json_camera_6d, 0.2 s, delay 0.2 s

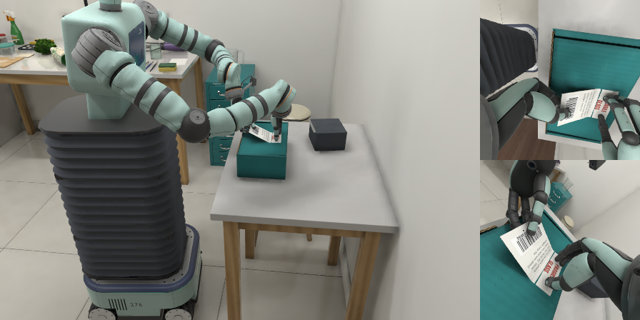R 123 -86 1282, 2 86 51, 13 -51 85, 33, tips 12 16 105, 18 62 106, 3 62 105. L 40 -106 1286, 62 69 -38, 42 -70 -58, 0, tips 13 -31 105, 17 -42 105, 4 -41 106. Base. Camera 1420, -1 -86 -51
{"right": {"position": [0.123, -0.086, 1.282], "rotation": [-0.991, -0.051, 0.126, 0.134, -0.509, 0.850], "gripper": 0.033, "thumb": [0.012, 0.016, 0.105], "index": [0.018, 0.062, 0.106], "middle": [0.003, 0.062, 0.105]}, "left": {"position": [0.040, -0.106, 1.286], "rotation": [0.662, -0.200, 0.723, 0.423, -0.696, -0.580], "gripper": 0.000, "thumb": [0.013, -0.031, 0.105], "index": [0.017, -0.042, 0.105], "middle": [0.004, -0.041, 0.106]}, "base": [0.000, 0.000, 0.000]}

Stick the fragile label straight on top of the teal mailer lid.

{"right": {"position": [0.123, -0.082, 1.284], "rotation": [-0.991, -0.053, 0.124, 0.134, -0.508, 0.851], "gripper": 0.035, "thumb": [0.012, 0.017, 0.105], "index": [0.018, 0.064, 0.106], "middle": [0.003, 0.065, 0.106]}, "left": {"position": [0.041, -0.106, 1.286], "rotation": [0.662, -0.200, 0.723, 0.423, -0.696, -0.580], "gripper": 0.010, "thumb": [0.013, -0.024, 0.105], "index": [0.017, -0.051, 0.105], "middle": [0.004, -0.049, 0.106]}, "base": [0.000, 0.000, 0.000]}
